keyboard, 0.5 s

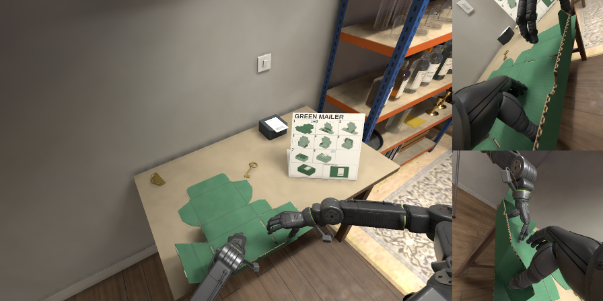R 134 828 432, -37 93 2, -93 -37 5, 72, tips 13 -4 104, 18 81 105, 3 81 105, -10 81 102, -23 80 90. L -11 878 390, 0 100 2, -22 2 -97, 81, tips 13 11 103, 18 -89 104, 3 -89 106, -11 -90 102, -23 -86 87. Base. Camera 1672, -5 68 73, 100 8 0

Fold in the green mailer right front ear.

R> a54 f3 s33 q10 x35 thumb 0 27 0 index 0 -14 1 middle 0 -8 0 ring 0 -6 0 little 0 -5 2 L> middle 1 -1 0
